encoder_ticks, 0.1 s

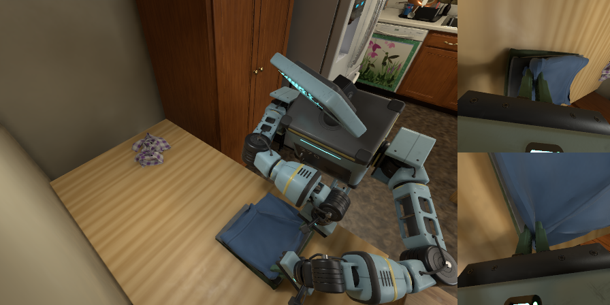R joints 130 -13 -95 81 97 -99 90, 413 107 862, 2 -24 -97, 4 -97 24, 8. L joints 107 36 -67 85 -83 75 -134, 604 115 868, 6 -56 -83, 0 -83 56, 7. Torso joints 318. Base. Camera 890 196 1644, -52 -51 -69, -69 73 -2
3523,1903,972,2965,3153,918,3074,8,3265,2453,1288,3011,1102,2906,519,7,318,0,0,2048

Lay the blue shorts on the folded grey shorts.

3522,1901,971,2962,3152,918,3073,46,3262,2456,1288,3016,1099,2900,518,46,318,0,0,2048
